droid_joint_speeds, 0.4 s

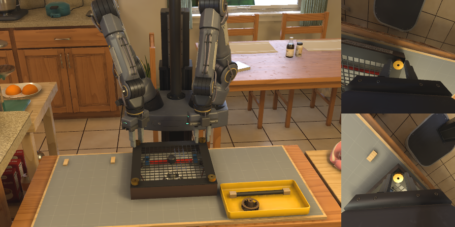R joints -17 29 -8 123 -29 35 -19, 365 -155 829, 0 0 -100, -82 58 0, 35. L joints -50 38 -36 124 5 31 27, 350 100 829, 0 0 -100, -22 97 0, 35. Torso joints 465. Base. Camera 1688 1 1592, -90 -2 -44, -1 100 -2

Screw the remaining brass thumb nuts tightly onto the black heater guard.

[0.42, 0.00, 0.50, 0.00, -0.35, 0.12, -1.77, 0.68, -0.35, 0.22, -0.46, 0.00, 0.69, 0.08, 1.44, 0.68, 0.000, 0.000, 0.000, 0.000]
